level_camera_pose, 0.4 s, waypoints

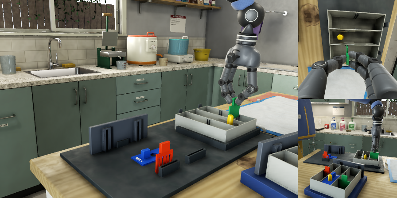R 295 202 834, -4 100 7, -63 -8 77, 2, tips 0 -12 176, 15 12 178, -15 13 178. Camera 333, 0 25 97, 100 -2 0
R574551459496600507437492577002t500500500i500500500m500500500

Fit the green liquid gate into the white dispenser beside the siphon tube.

R574553459496600507437492577000t500519490i500484493m500485493
